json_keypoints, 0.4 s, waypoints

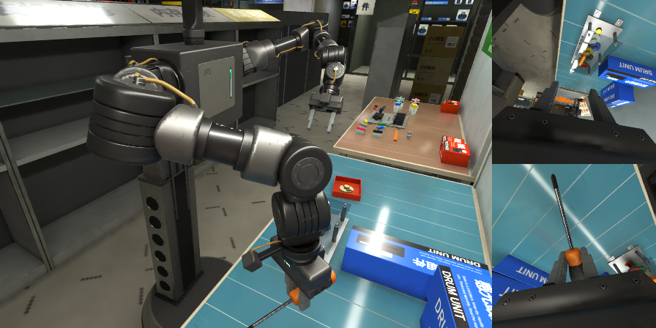R 548 -419 187, 5 11 -99, -83 55 2, 25. L 430 175 315, 0 -67 -74, 100 0 0, 58. Base. Camera 622 -814 661, -38 81 -45, 90 44 2
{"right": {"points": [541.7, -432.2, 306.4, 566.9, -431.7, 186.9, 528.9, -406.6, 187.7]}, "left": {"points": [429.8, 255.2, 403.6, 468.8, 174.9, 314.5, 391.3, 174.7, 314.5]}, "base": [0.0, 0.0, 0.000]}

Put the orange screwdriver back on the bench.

{"right": {"points": [567.9, -482.0, 259.5, 575.6, -488.3, 139.5, 560.1, -475.7, 139.5]}, "left": {"points": [430.1, 255.2, 403.2, 469.1, 174.9, 314.1, 391.5, 174.7, 314.2]}, "base": [0.1, 0.0, 0.000]}
